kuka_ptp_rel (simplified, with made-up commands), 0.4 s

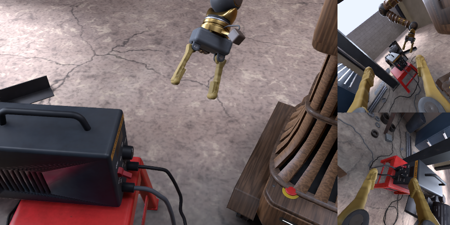R joints 115 42 -19 143 -37 77 -61, 308 -354 543, 75 5 -65, 43 -79 44, 77. L joints 121 39 20 121 59 -53 -8, 361 74 718, 0 -100 -7, -91 3 -41, 100. Torso joints 103. Camera 818 -118 1000, -62 -37 -69, -51 86 -1

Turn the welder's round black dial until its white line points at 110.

R: PTP_REL {A1 -6.34, A2 -10.64, A3 7.98, A4 -4.45, A5 19.68, A6 0.73, A7 -8.83}
R: GRIP(64.0)
